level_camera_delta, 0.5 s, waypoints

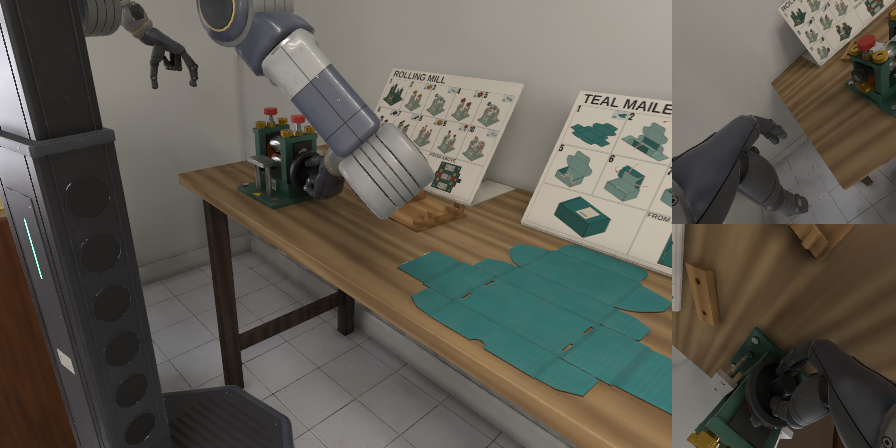R -55 334 1035, -62 4 79, 16 98 7, 29, tips 14 27 124, 24 71 126, 7 71 126, -10 42 58, -22 41 53. L -425 169 1281, 0 100 0, -83 0 -56, 84, tips 15 3 124, 24 -96 126, 7 -96 125, -10 -40 66, -22 -40 59. Base. Camera 411, 0 41 91, 100 0 0

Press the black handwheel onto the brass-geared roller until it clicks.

R507499492500500500510t501490501i499500500m500500500r500499506l500499505 L500500500500500500499t500501500i500500500m500500500r500500500l501500499 B500500500
